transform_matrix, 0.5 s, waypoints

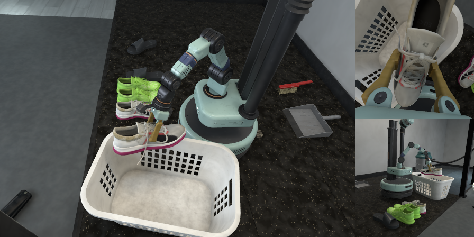R 367 237 381, 31 25 -92, 22 -96 -19, 61. Camera 375 775 1078, -13 -65 -75, -99 10 9
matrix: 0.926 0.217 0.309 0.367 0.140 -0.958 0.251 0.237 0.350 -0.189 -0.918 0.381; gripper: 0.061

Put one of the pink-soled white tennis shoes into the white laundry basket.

matrix: 0.887 0.340 0.312 0.322 0.268 -0.930 0.251 0.339 0.375 -0.139 -0.916 0.287; gripper: 0.052
